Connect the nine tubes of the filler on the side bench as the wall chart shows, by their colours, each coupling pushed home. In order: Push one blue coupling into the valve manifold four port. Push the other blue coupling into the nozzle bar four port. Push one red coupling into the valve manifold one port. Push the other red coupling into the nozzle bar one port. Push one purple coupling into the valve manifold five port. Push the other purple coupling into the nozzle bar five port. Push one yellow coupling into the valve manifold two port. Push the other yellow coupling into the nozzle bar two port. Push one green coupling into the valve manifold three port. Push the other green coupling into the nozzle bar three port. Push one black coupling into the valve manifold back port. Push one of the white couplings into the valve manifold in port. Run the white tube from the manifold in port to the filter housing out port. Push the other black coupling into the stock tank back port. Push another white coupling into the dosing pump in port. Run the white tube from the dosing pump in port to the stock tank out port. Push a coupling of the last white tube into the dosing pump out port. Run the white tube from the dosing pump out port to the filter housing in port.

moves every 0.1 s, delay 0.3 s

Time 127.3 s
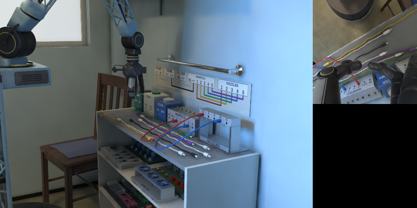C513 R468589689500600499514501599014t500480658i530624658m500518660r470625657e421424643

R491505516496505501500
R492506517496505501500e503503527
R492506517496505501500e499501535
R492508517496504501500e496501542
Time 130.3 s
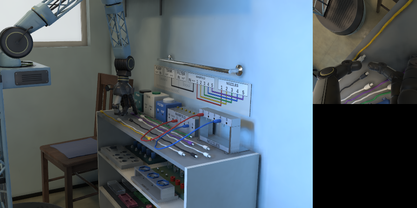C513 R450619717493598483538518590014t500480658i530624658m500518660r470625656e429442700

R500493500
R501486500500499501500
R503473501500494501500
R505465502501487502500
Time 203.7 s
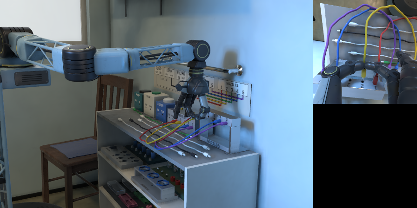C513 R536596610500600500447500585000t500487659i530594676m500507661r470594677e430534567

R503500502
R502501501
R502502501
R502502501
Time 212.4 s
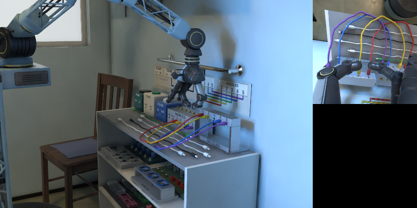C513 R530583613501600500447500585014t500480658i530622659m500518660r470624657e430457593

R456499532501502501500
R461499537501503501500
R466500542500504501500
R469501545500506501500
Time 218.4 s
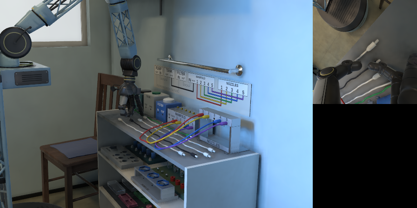C513 R460616707493598483538518591014t500480658i530622659m500518660r470625657e433442689

R499495502
hold
hold
R497498511
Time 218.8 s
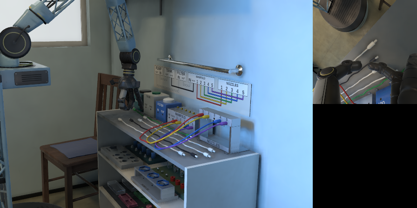C513 R459609707493598483538518591014t500480658i530622659m500518660r470625657e429435686

R494497524499501500500
R493498537
R494500545
R497508547
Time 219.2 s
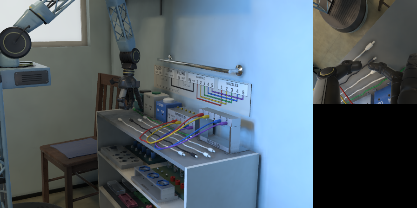C513 R458608711493598483538518591014t500480658i530622659m500518660r470625657e429436687

R500516543e502520533
R501521526e503520528
R501520510e504516517
R500515501
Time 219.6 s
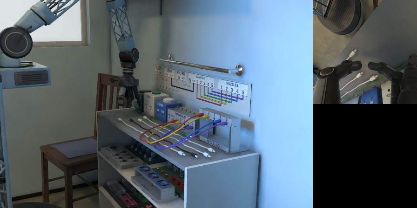C513 R457610730492598482539520590014t500480658i530622659m500518660r470625657e427439698

R500510500
R499506499
R499503498
R496501497
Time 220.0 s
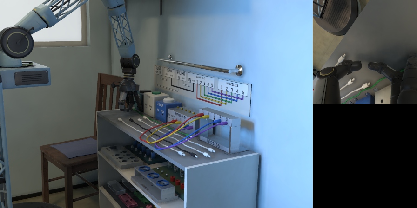C513 R457618735492598482539520590014t500480658i530622659m500518660r470625657e429446706

R492500496
R487500493e492495505
R483500490e490494507
R481500490i500504496e490493506
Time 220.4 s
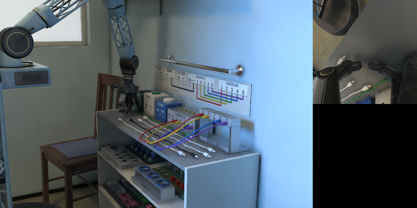C513 R456619734493598483539519590014t500480658i530622659m500518660r470625657e430447707

R481500490e490494506
R481500489i500505495e490494506
R482500490i500503497e491494505
R489499494i500503497e494497503
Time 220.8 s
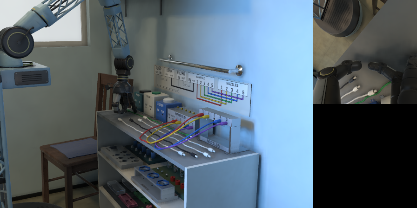C513 R448619730493598483539519590014t500480658i530623659m500518660r470625657e426444709

R496498498i500504497
R500493500
R501486501i500501499
R502474503500495501500
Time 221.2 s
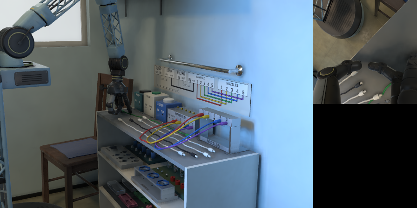C513 R443619727493598483539519590014t500480658i530623659m500518660r470625657e422442711

R504466505501487502500
R505474506503476504500
R506488508504467505500
R507496509504463506500
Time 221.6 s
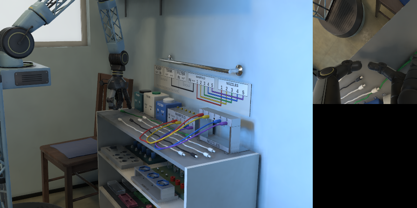C513 R443611728493598483533519592014t500480658i530625657m500518660r470625657e419437707

R506497509505463505500
R507497509505463505500
R507498509505463504500
R508500510505462504500
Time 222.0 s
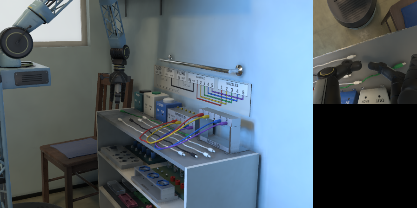C513 R446605732494599485484514598014t500480658i530625657m500518660r470625657e421434698

R507500509504462503500
R508500509504463503500
R509500510504463503500
R510501509505462502500
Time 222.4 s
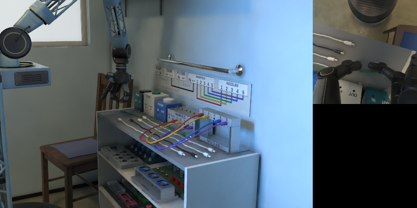C513 R449605736495599489432505573014t500480658i530625657m500518660r470625657e428436689

R510501509504462502500
R509501509504462501500
R510501510504462501500
R511502509504462501500
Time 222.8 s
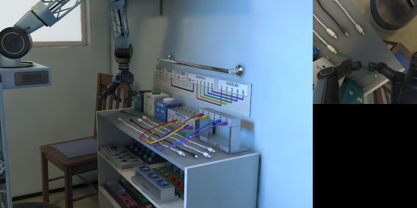C513 R453605740497600493403498523014t500480658i530625657m500518660r470625657e435441681

R511504511503464500500
R508514516503471500500
R505524520502480500500
R502527516501490500500
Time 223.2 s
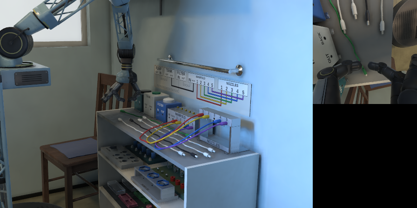C513 R458605744498600497406497466014t500480658i530625657m500518660r470625657e442447674

R499523509
R498512504
R499504501
hold
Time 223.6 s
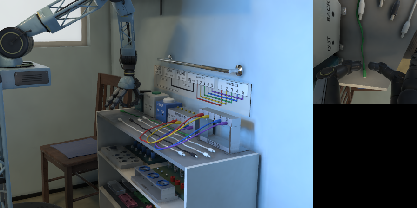C513 R460615751498600498418497443014t500480658i530625657m500518660r470625657e449458676

hold
R494501507501495499500
R489504513501490499500
R487508514500491500500
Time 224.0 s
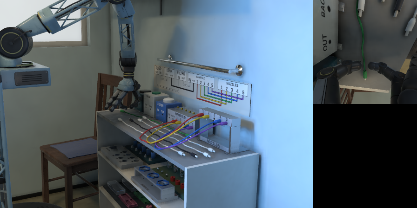C513 R459617751498600498418498443014t500480658i530625657m500518660r470625657e449460678

R490511511500494500500
R494512506
R496512503
R499509502
